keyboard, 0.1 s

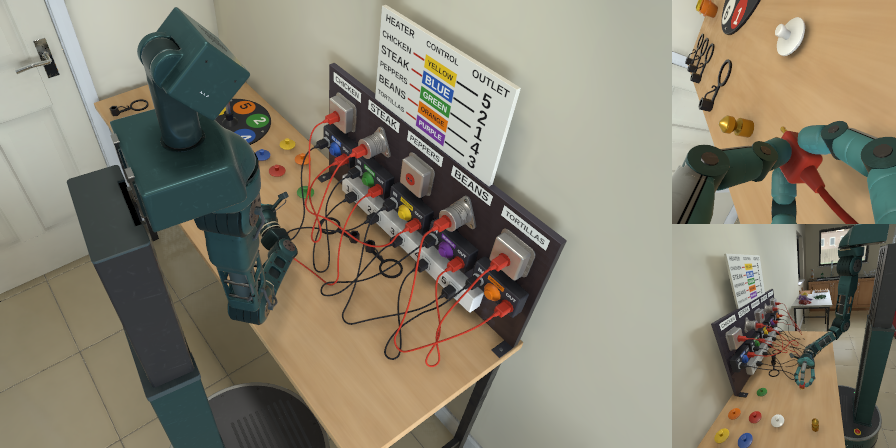R -244 1235 1195, -41 48 78, 24 88 -41, 14, tips 0 -3 149, 18 10 151, -19 11 152. Base. Camera 1308, 1 73 68, 100 -1 0

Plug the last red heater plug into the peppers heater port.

> d8 r22 s5 i2 e3 x14
